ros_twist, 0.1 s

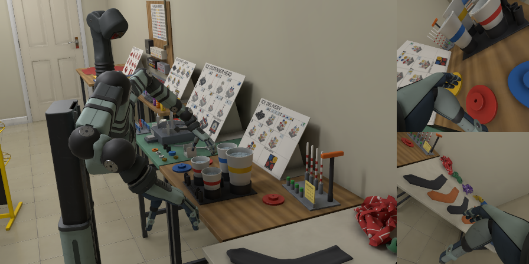R 214 -641 325, 0 0 -100, 100 0 0, 81, tips 13 -10 103, 18 89 104, 3 90 105, -11 90 102. L 428 492 59, -1 -1 -100, -76 65 0, 81, tips 13 17 100, 18 -96 100, 3 -96 101, -11 -96 99. Base. Camera 186 -1502 813, 11 95 -31, 99 -13 -5

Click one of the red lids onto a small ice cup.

right_twist: {linear: {x: 0.000, y: 0.000, z: 0.000}, angular: {x: 0.00, y: 0.00, z: 0.00}}
right_gripper: {position: 0.081}
right_thumb: {thumb_x: 0.000, thumb_y: 0.000, thumb_z: 0.000}
right_index: {index_x: 0.000, index_y: 0.000, index_z: 0.000}
right_middle: {middle_x: 0.000, middle_y: 0.000, middle_z: 0.000}
right_ring: {ring_x: 0.000, ring_y: 0.000, ring_z: 0.000}
left_twist: {linear: {x: 0.003, y: 0.001, z: -0.006}, angular: {x: 0.00, y: 0.00, z: 0.00}}
left_gripper: {position: 0.081}
left_thumb: {thumb_x: 0.000, thumb_y: 0.000, thumb_z: 0.000}
left_index: {index_x: 0.000, index_y: 0.000, index_z: 0.000}
left_middle: {middle_x: 0.000, middle_y: 0.000, middle_z: 0.000}
left_ring: {ring_x: 0.000, ring_y: 0.000, ring_z: 0.000}
cmd_vel: {linear: {x: 0.000, y: 0.000}, angular: {z: 0.00}}
